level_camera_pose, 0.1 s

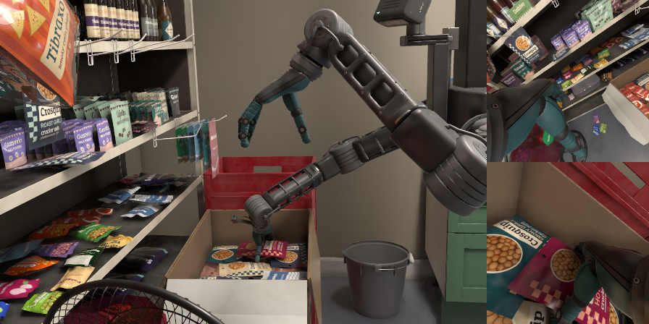R 27 708 1780, 0 100 0, 18 0 98, 96, tips 15 -30 112, 21 124 112, 4 122 115, -13 123 111. L 55 178 1043, 0 100 0, 100 0 -8, 96, tips 15 12 123, 21 -106 124, 4 -106 125, -13 -107 122. Base. Camera 1159, -1 21 98, 100 5 0
R507677695500600500518500598096t500500500i500500500m500500500r500500500 L514544511500600500600500492096t500500500i500500500m500500500r500500500 B500500500

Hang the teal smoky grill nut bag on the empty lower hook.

R507678695500600500518500598096t500504501i500496502m500499500r500495503
